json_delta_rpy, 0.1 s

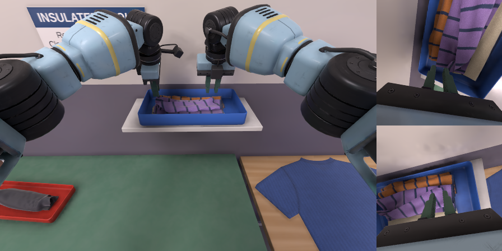R 659 -82 397, 33 0 -94, 1 -100 1, 19. L 660 114 390, 32 2 -95, -94 -5 -32, 18. Base. Head 0 36. Camera 107 0 634, 81 0 -58, 0 -100 0

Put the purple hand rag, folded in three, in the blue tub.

{"right": {"position": {"x": -1.2, "y": -0.5, "z": 6.3}, "rotation": {"roll": -0.1, "pitch": -1.3, "yaw": 0.0}}, "left": {"position": {"x": -1.9, "y": 0.4, "z": 7.4}, "rotation": {"roll": 0.0, "pitch": -1.4, "yaw": 0.3}}}
